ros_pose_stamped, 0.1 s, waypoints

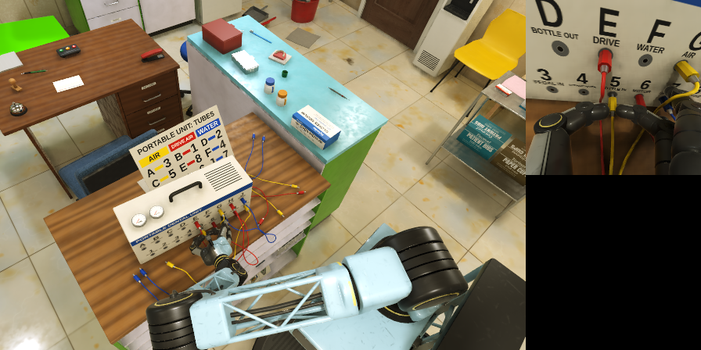R 662 96 40, 86 -26 -45, -23 -97 11, 8, tips 0 -18 158, 30 93 176, 0 13 161, -30 94 176. Base. Camera 147 449 1303, 36 -47 -80, -70 -71 9
pose: {position: {x: 0.6624, y: 0.0964, z: 0.0405}, orientation: {x: 0.847, y: -0.071, z: 0.515, w: 0.110}}
gripper: {position: 0.0079}
thumb: {thumb_x: 0.0000, thumb_y: -0.0180, thumb_z: 0.1577}
index: {index_x: 0.0303, index_y: 0.0934, index_z: 0.1760}
middle: {middle_x: 0.0000, middle_y: 0.0131, middle_z: 0.1610}
ring: {ring_x: -0.0303, ring_y: 0.0936, ring_z: 0.1763}
base: {forward: 0.0000, left: 0.0000, turn_left: 0.000}

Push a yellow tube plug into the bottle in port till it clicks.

pose: {position: {x: 0.6689, y: 0.0954, z: 0.0404}, orientation: {x: 0.847, y: -0.075, z: 0.514, w: 0.112}}
gripper: {position: 0.0000}
thumb: {thumb_x: 0.0000, thumb_y: -0.0080, thumb_z: 0.1521}
index: {index_x: 0.0303, index_y: 0.0935, index_z: 0.1764}
middle: {middle_x: 0.0000, middle_y: -0.0049, middle_z: 0.1500}
ring: {ring_x: -0.0303, ring_y: 0.0942, ring_z: 0.1763}
base: {forward: 0.0001, left: 0.0000, turn_left: -0.001}
